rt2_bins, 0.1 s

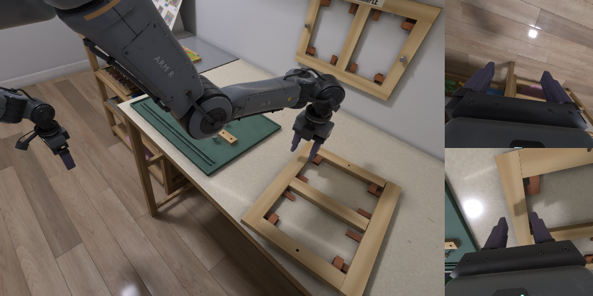R 538 -399 861, -1 0 -100, 4 -100 0, 48. L 61 269 694, 0 0 -100, 0 100 0, 94. Base. Camera -62 -555 1395, 57 44 -69, 66 -75 6

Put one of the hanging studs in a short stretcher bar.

0 128 128 126 128 128 128 125 128 128 128 128 128 128 0 128 128 128
